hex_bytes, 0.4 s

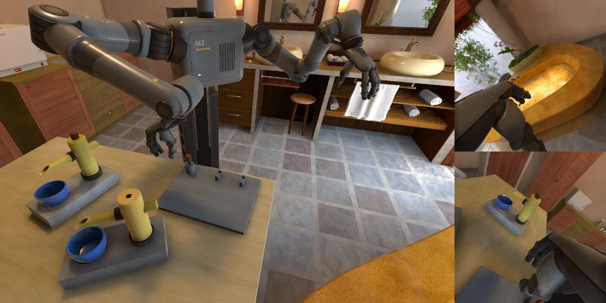R -191 394 543, 5 100 -3, -90 6 44, 33, tips 17 22 123, 26 72 124, 6 71 124, -13 40 66. L 441 265 750, 0 100 0, -50 0 87, 96, tips 17 13 122, 29 -106 123, 6 -107 125, -18 -107 121. Base. Camera 553, 1 58 81, 100 -1 0

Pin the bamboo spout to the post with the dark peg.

45574A94F7527DE50CA83800800800800800800800800800800800800800800800800800800000800800800800800800800800800800800800800800800
